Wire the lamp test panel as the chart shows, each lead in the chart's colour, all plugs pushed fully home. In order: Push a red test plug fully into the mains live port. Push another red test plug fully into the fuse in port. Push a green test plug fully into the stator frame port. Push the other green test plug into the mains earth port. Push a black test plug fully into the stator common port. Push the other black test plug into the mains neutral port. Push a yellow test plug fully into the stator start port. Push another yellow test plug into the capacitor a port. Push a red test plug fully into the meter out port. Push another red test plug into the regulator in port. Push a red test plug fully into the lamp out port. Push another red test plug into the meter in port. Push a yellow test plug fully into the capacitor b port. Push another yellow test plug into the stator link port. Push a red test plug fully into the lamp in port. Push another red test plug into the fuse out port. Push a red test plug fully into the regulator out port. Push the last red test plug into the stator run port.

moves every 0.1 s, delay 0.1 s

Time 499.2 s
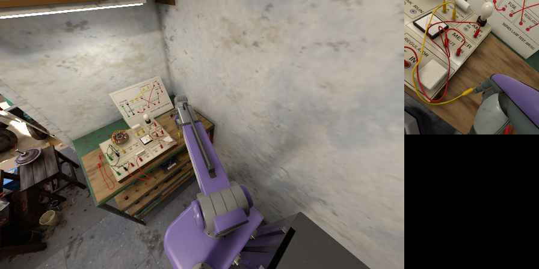C549 R466673415528587459441549564060t515493622i515601619m506536587r491531578l482532570e479615396 E458550

R492496506508485508500t500510493i500492497
R491500507510482510500t500511487i500491491
R492504506512480510500t500510487i500490486
R494507504514480510500t501510491i501490487
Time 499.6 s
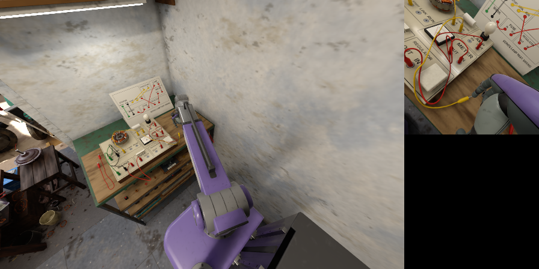C549 R463670418527592471428539557040t515507618i515589620m506536587r491531578l482532570e481614395 E458550

R496508503515481509500t501509494i502490492
R498509502516482508500t502510496i502490497
R498509501517482508500t501510497i501491499
R499509500518483507500t500504499
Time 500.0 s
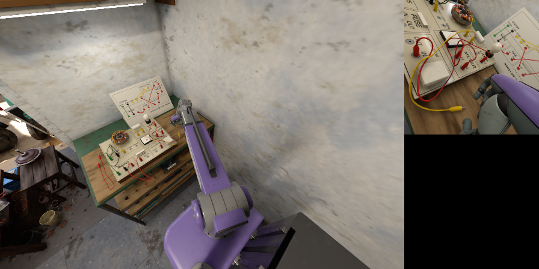C549 R460674421518598499409517538019t517521605i517574606m506536587r491531578l482532570e485618390 E458550

R499509500519484506500t500502499i501495499
R499510500520484506500t500501500
R499510500520485505500t500502500i500498500
R499511500521485504500t500503500
